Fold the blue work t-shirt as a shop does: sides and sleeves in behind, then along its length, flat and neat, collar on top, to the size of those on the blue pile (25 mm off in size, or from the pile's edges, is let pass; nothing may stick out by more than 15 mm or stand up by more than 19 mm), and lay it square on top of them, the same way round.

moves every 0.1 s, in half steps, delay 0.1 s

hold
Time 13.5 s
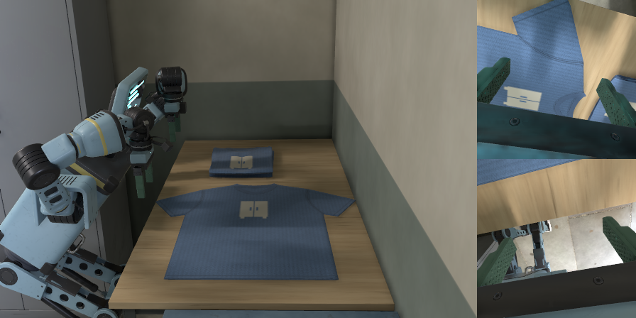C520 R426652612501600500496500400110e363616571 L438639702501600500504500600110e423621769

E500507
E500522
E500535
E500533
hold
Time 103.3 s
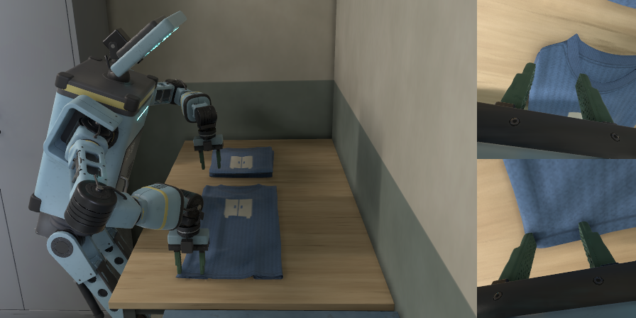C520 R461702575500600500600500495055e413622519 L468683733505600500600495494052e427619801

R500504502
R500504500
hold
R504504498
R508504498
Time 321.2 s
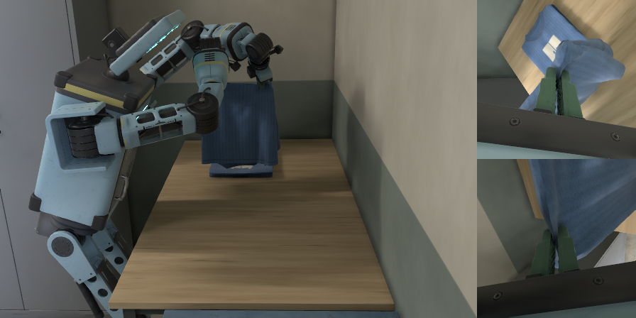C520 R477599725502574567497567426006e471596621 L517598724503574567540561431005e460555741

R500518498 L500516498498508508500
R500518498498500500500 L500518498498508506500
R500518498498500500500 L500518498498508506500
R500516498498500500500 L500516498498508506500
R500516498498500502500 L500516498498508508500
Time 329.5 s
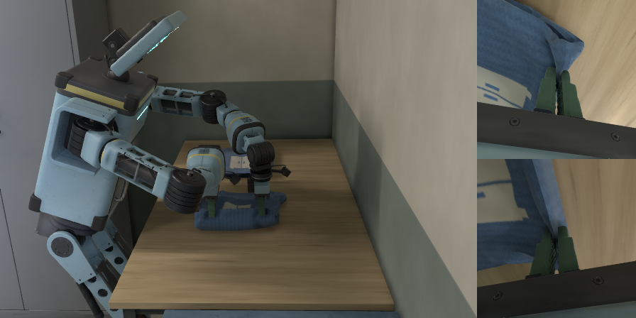C520 R473690641500600508496508400006e461632560 L514689640501600507502507400005e475611699

R499522476494500500500 L499522476494502500500
R499518482494500500500 L499518482496504500500
R499514484 L500514486496504500500
R499514484496500500500 L500514486496504500500
R499512484496500500500 L499514484496504500500
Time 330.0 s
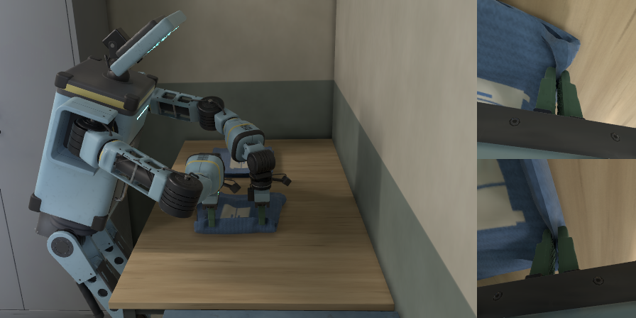C520 R473696635500600503497503400006e459633557 L514694634500600503499503400005e473616694

R499514484496500500500 L499514484496504500500
R499514484496500500500 L499512484
R500512486496500500500 L499512484496502500500
R500508490 L500508490
hold
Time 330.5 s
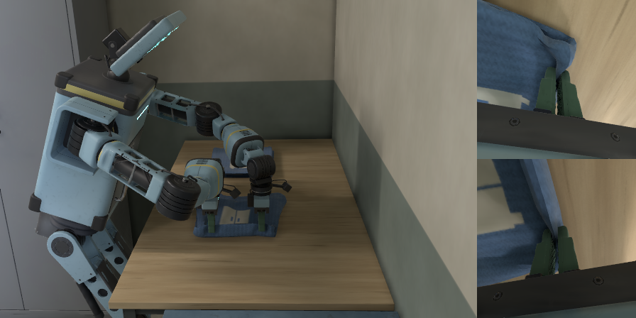C520 R473699631500600500497500400006e458634556 L514697630500600500497500400005e471620690

hold
L500500500500502500500
hold
hold
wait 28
L500500500500500500510
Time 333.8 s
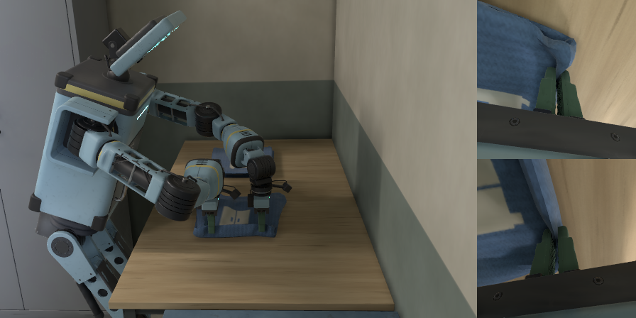C520 R473699631500600500497500400006e457634555 L514697630500600500496500400005e471620690

L500500500500498500521
L500498500
L500494500500500500505
L502480502
L504464504
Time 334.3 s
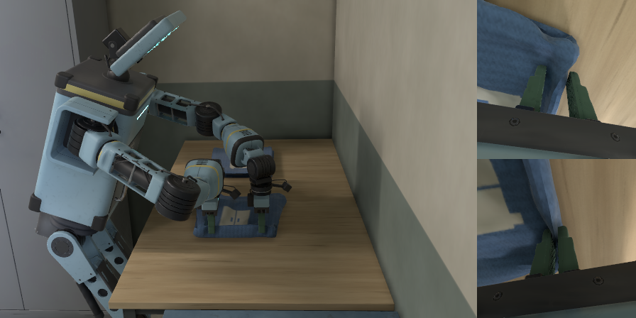C520 R473699631500600500497500400006e457634555 L514697630500600500496500400027e471620690

L504454506
L502454504500500500503
L504454504e508464510
R498500500 L504456510
L509468528500492500500
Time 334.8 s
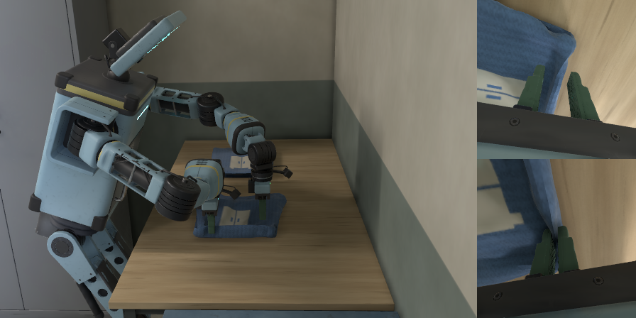C520 R473699631500600500497500400006e458634555 L515685631500600500497500400030e473612694

L516480548500486500505
L520486559500484502500
L520486561500482502500
L518486559500482500500e512478554
L518486559500484500505e510478552
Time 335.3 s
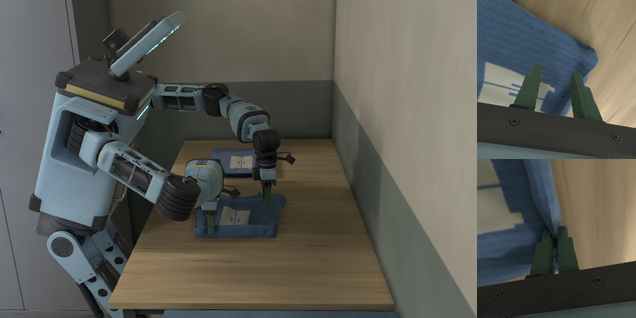C520 R473699631500600500497500400006e458634555 L519679645500600500510500401035e477607706

L518486559500484500500e506482550
L518488557500482500500
L516492550500476500500
L511502542500468502500
L511502538500466502500
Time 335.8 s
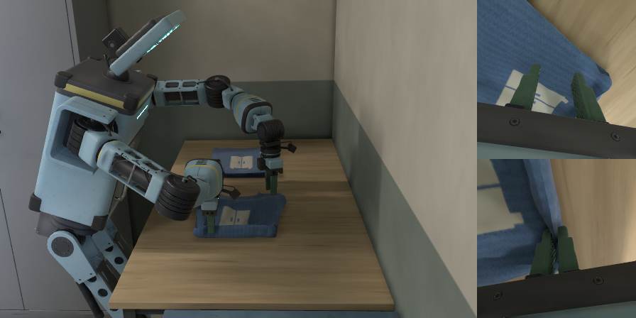C520 R473699631500600500497500400006e457634555 L523676660500600500530500404040e479602719

L511504538500466500500
L509504538502466500500
L509504538502466500500e501492522
L511504538500466500500e501492522
L511502538500466502500e499494522
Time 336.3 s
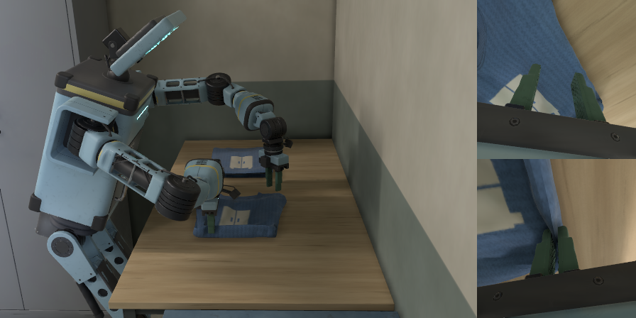C520 R473699631500600500497500400006e457634555 L526678670500600500559500419040e479601727

L511502538500466502500
L511506538500468500500
L509504538500468500500
L509502538500466500500
L511504536500466500500
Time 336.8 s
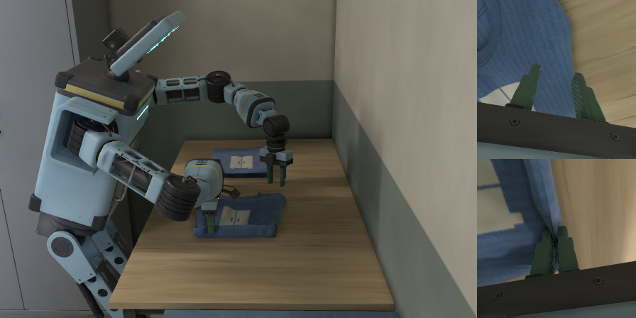C520 R473699631500600500497500400006e457634555 L529678680500600500581500441040e479601733

L511504538500466500500
L511504538500466500500e497494518
L509504538500466500500
L509502538500466502500
L509504538500466502500
